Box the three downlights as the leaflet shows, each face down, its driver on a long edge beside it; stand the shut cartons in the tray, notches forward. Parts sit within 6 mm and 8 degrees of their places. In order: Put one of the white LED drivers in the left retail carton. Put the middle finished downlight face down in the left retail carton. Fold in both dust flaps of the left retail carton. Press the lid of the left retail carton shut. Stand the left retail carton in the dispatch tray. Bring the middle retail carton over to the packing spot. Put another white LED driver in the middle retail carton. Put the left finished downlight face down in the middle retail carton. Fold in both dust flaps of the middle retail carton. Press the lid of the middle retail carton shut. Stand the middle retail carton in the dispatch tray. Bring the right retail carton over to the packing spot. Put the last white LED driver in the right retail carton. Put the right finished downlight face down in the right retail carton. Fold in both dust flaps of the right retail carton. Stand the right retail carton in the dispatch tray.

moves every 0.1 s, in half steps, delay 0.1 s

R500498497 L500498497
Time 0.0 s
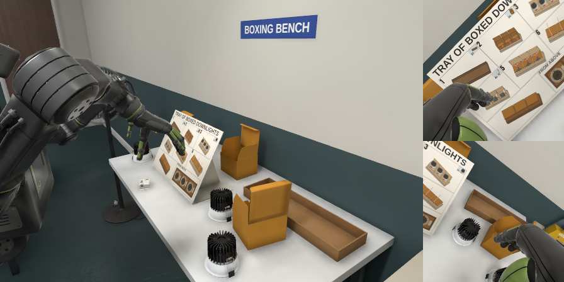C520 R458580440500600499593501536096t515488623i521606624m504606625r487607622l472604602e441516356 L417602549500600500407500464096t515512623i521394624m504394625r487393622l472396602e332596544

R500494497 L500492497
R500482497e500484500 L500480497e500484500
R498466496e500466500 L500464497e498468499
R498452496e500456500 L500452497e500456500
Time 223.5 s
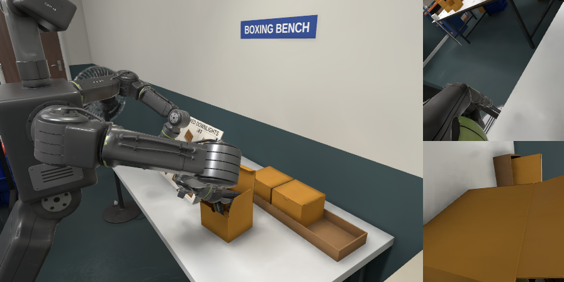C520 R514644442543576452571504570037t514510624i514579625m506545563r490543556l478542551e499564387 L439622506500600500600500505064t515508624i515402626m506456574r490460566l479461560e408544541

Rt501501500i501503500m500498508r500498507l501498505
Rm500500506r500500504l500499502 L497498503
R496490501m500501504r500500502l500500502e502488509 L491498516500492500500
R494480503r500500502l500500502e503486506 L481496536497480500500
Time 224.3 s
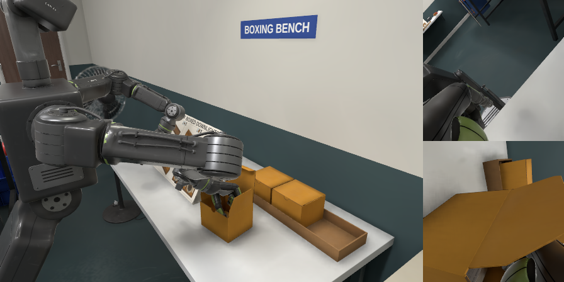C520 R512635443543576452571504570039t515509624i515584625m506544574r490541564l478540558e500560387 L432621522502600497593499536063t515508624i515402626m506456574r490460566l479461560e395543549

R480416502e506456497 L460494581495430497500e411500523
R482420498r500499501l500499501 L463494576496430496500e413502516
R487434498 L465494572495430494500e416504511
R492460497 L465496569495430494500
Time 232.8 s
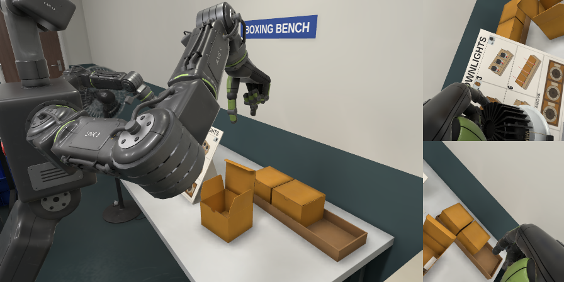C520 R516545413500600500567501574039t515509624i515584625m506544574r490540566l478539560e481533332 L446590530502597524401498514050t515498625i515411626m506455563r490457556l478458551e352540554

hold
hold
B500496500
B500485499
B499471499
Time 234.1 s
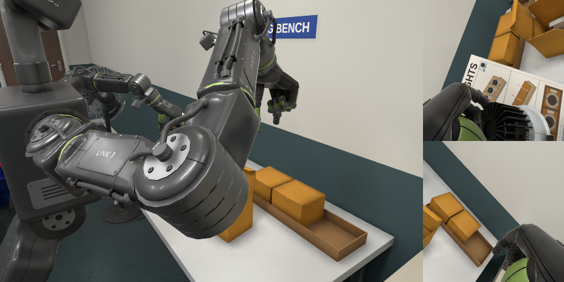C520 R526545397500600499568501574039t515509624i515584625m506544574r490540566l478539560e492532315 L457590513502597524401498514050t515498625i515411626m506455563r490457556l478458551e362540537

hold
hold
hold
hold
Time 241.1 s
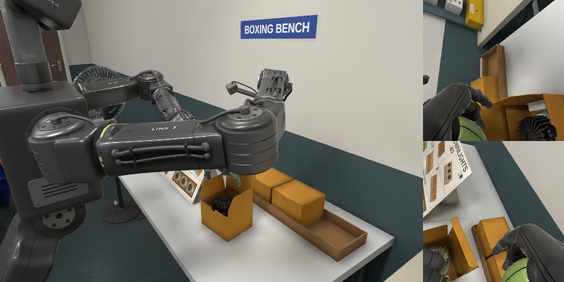C520 R529584450482598487516516597039t515509624i515584625m506544574r490540566l478539560e511540364 L503605442517585550411491545057t515503625i515404625m506456574r490460566l479461559e444538496

R502550577498482504500 L505508479535544485500e506550495
R499534555499488501500 L508512479532542482500
R497518530500494500500e496512531 L508512482525536483500e497554503
R498504510 L506510486515524487500e494554508
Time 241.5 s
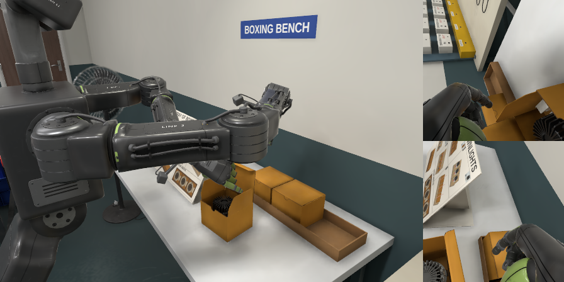C520 R529594464481597483503518598039t515509624i515584625m506544574r490540566l478539560e511545380 L506607438544567560428486569057t515503625i515404625m506456574r490460566l479461559e444548495

L505508493508512490500e497526503
L500502497504506496500e500504500
hold
hold
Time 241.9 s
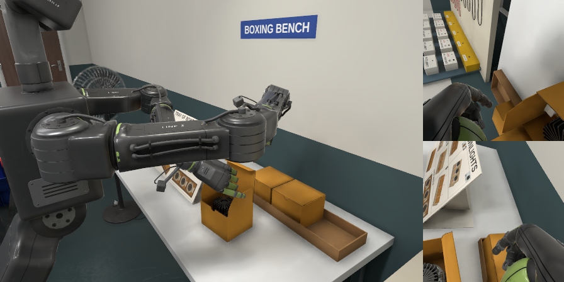C520 R530595465481597483503518598039t515509624i515584625m506544574r490540566l478539560e510545380 L508608436553561559434486574057t515503625i515404625m506456574r490460566l479461559e444551495

L499498501
hold
hold
hold
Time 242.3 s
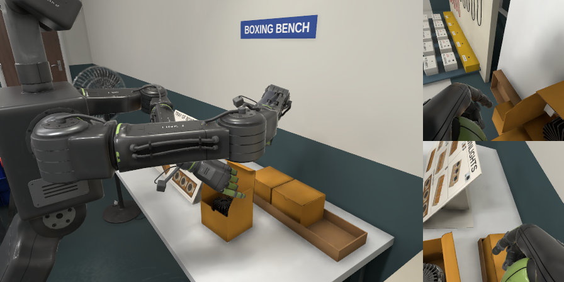C520 R530595465481597483503518598039t515509624i515584625m506544574r490540566l478539560e510545380 L508608436553561559434486574057t515503625i515404625m506456574r490460566l479461559e444551495

R494496500
hold
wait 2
Rt500505500i500495500 L497500503t500496500i500505500
L496504504
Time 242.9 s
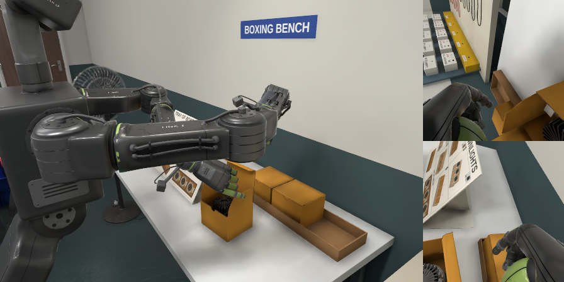C520 R529594465481597483503518598038t515510624i515583625m506544574r490540566l478539560e510545380 L508608436553561559434486574056t515502625i515405625m506456574r490460566l479461559e444551495

Ri500495500 L496510504501502501500i500504500
Rt500504500i500495500 L496514504t500497500i500503500
Ri500495500 L494516505501502501500t500499500i501500500
Rt500504500i500495500 L494516508t501490500i501511500m500500499r500500499l500500499
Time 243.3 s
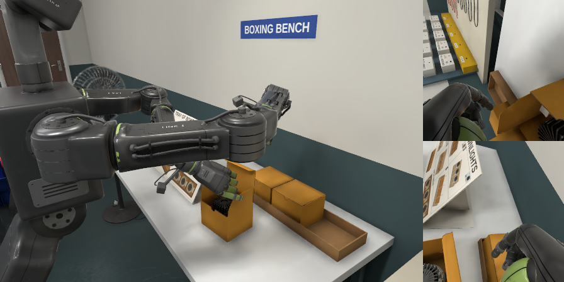C520 R529594465481597483503518598029t515516624i515576626m506544574r490540566l478539560e510545380 L507612437553562559435484575049t515498625i515410625m506456574r490460566l479461559e444553496

Rt500504500i500495500 L494516508501502501500t500498500i500501500m500500501r500500501l500501500
Rt500504500i500494500 L493514507t500488500i500512500m500500499r500500499l500500499
Rt500504500i500494500 L490510509503502500500t500503500i500495500m500500501r500500501l501500501
Rt500504500i500494500 L488506514504502502500i500495500
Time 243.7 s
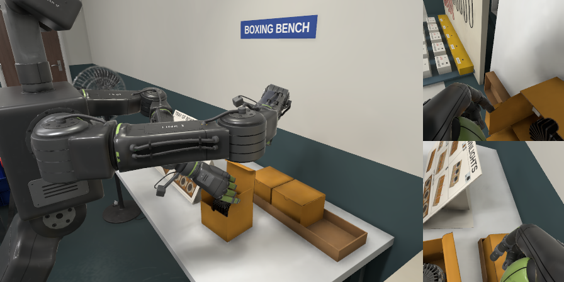C520 R529594465481597483503518598021t515520624i515570626m506544574r490540566l478539560e511545380 L506615439553561559436483575037t515489625i515418626m506456574r490460566l479461559e443554497

Rt500504500i500494500 L484502518
Rt500504500i500494500 L479498522504500504500
Rt500504500i500494500 L478498523507500507500
Rt500505500i501494500 L479498522508500506500
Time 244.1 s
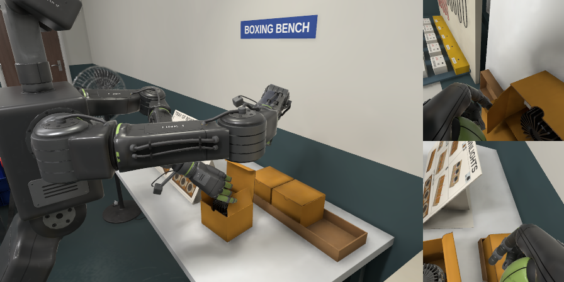C520 R529594465481597483503518598014t515524624i515563626m506544574r490540566l478539560e510545380 L503616443552561560437479575047t515495625i515410626m506456575r490460566l479461560e441554500

Rt500505500i501494500 L479496522
Rt500505500i501494500 L478492523
Rt499505500i500494500 L476488527493500495500e477490534
Rt499505500i500494499 L474486528486500491500
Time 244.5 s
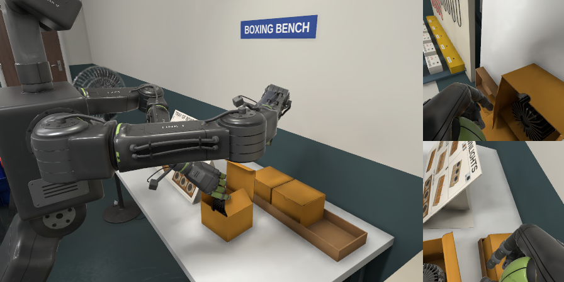C520 R529594465481597483503518598004t515531624i516555626m506544574r490540566l478539560e511545380 L498615448551561561438478575047t515496625i515410626m506456575r490460567l479461560e438551506

Rt500505500 L474488528481500485500
Rt500505500 L476494527478500482500
Rt500505500i500499500 L480504523476500479500
Rt500505500 L485510516474500477500
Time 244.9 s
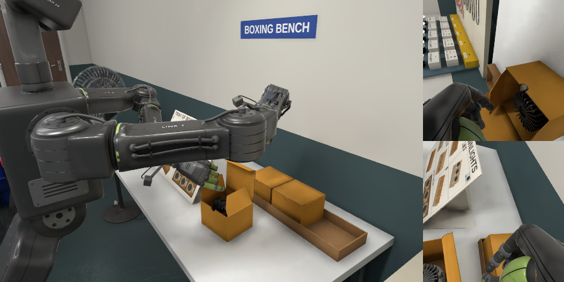C520 R529594465481597483503518598000t515537625i517551625m506544574r490540566l478539560e511545380 L494614454559563550436499577047t515496625i515410626m506456575r490460567l479461560e427557517

Rt500506500 L496510501477500478500
Rt501505499i501496499 L509506486480500481500
R496500498t502519492i503481492m500500498r500501498l501501498 L523502474484498485500e502534487
R497502497t501512495i502487495m500500497r500500497l501501497 L527500467488500487500e514524479
